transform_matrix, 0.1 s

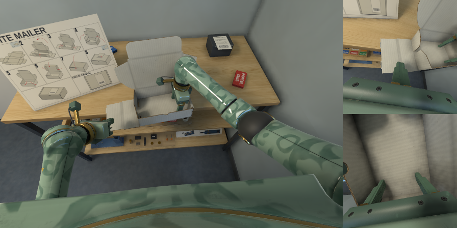R 508 -60 837, -3 14 -99, 99 13 -1, 80. L 410 207 892, 66 -24 -71, -19 -97 16, 0. Base. Camera 117 -5 1406, 51 -4 -86, -8 -100 0
right matrix: -0.131 0.991 -0.027 0.508 0.981 0.134 0.142 -0.060 0.144 -0.008 -0.990 0.837; gripper: 0.080
left matrix: 0.726 -0.186 0.662 0.410 -0.025 -0.969 -0.245 0.207 0.688 0.161 -0.708 0.892; gripper: 0.000
base: 0.000 0.000 0.000

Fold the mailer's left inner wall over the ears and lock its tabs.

right matrix: -0.130 0.991 -0.030 0.507 0.981 0.133 0.142 -0.061 0.145 -0.011 -0.989 0.830
left matrix: 0.701 -0.135 0.701 0.406 0.026 -0.977 -0.214 0.221 0.713 0.168 -0.681 0.880
